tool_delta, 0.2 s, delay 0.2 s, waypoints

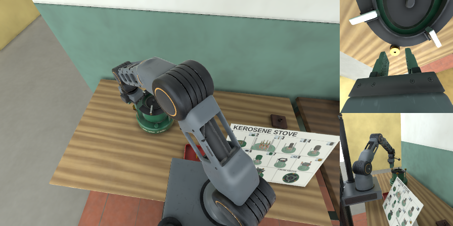R -166 602 428, 0 100 0, 79 0 -61, 42. Base. Head 9 58. Camera 820, 0 85 52, 100 0 0

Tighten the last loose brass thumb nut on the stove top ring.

R515529470500500501537 B500500500
